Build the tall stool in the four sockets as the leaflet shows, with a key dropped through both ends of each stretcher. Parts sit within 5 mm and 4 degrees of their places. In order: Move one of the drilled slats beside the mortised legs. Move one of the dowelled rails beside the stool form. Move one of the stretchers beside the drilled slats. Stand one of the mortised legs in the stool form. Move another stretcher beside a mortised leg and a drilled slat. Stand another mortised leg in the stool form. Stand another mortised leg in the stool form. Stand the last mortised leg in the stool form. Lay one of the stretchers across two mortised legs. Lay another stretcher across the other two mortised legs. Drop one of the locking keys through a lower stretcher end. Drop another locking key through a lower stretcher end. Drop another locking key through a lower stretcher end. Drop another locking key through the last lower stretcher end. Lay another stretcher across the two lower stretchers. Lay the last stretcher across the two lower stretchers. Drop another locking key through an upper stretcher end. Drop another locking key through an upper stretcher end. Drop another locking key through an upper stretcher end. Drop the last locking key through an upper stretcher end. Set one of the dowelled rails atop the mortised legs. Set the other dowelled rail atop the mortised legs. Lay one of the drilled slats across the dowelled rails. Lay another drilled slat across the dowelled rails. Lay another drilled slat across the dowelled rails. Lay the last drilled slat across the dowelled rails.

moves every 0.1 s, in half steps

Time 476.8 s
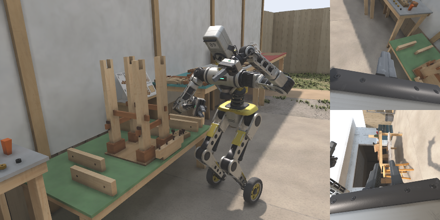C516 R551611605511508401472596505022e520631722 L556552549421553469461497592000e653569581

L504500499
hold
hold
hold
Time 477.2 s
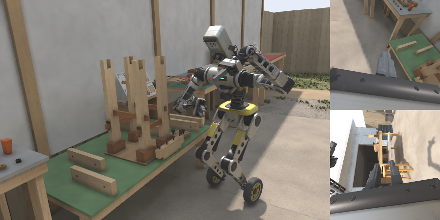C516 R551611605510508401472596505022e521632722 L556552548421553469461496592000e654569581

R495496519495504505500
R489494541490508512500
R484492560487512518500
R482490572486514522500
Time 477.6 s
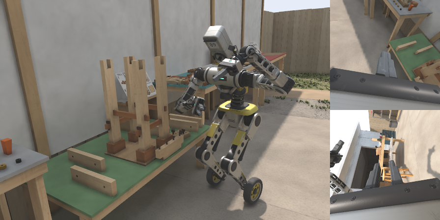C516 R549609614503501400463593500022e523635730 L556552548421553469461496592000e654569581

R481492578485516526500
R481496578485516528500
R483502576487514528500
R483506576489512527500
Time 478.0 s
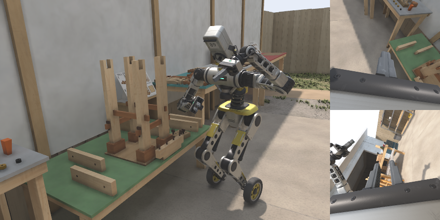C516 R545609631493491401445583496022e530638749 L556552548421553469461496592000e654569581

R481512576491512527500
R481516578493510527500
R483520578497508528500
R483524578499508528500
